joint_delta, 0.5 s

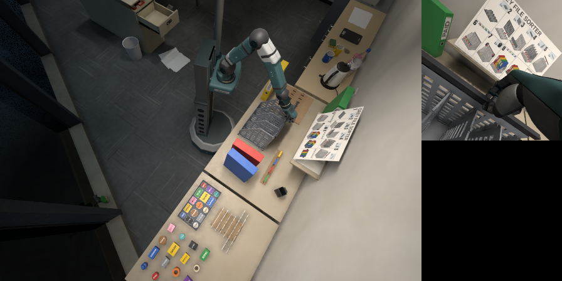R joints 23 21 120 0 3, 555 -191 1095, 5 2 -100, 90 -43 3, 6, tips 16 36 124, 22 56 125, 5 58 124. Torso joints 768. Base. Camera 166 -954 2286, -7 36 -93, 97 26 3

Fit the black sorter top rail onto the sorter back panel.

R498515500488495494t501516494i499491497m500494498 B500500500
